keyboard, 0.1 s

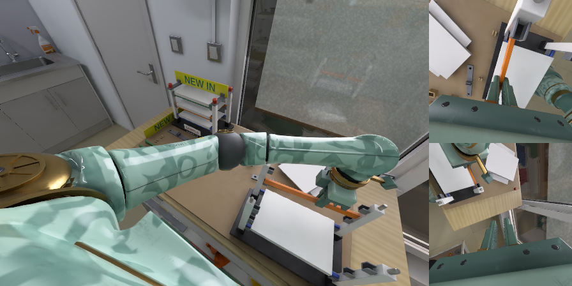R 457 207 105, 24 91 35, 50 -42 76, 16. L 311 449 207, 0 100 -1, -45 0 -89, 7. Base. Head 34 45. Camera 640, 0 71 71, 100 0 0

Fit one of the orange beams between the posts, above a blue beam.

L> d1 f1 w2 e1 x7
